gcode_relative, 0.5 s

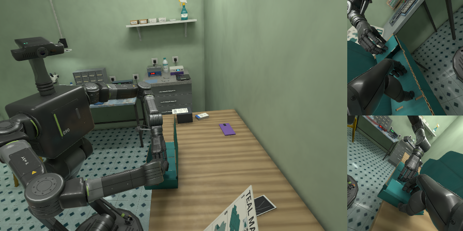R 478 -13 922, -7 25 -96, -28 92 26, 39, tips 15 20 125, 21 74 126, 4 76 126, -13 74 122, -27 76 109. L 414 150 868, 11 3 -99, -30 95 -1, 57, tips 16 -10 125, 21 -82 125, 4 -82 125, -12 -83 122, -28 -85 109. Base. Camera 805 -613 1548, -32 84 -44, 95 31 -8

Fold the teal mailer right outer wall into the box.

T1 G91 G1 X-4.8 Y15.2 Z-12.3 A-11.2 B-3.4 C0.3 S33.2
T1 M100 (thumb) 0.7 6.1 -2.0
T1 M100 (index) -0.6 -4.7 -1.2
T1 M100 (middle) 0.2 -1.4 -0.5
T1 M100 (ring) 0.0 -4.2 0.0
T1 M100 (little) 0.1 -3.2 0.0
T2 G91 G1 X0.0 Y0.0 Z0.0 A0.0 B0.0 C0.0 S53.0
T2 M100 (thumb) -1.7 -1.4 0.0
T2 M100 (index) 0.5 -1.9 -0.3
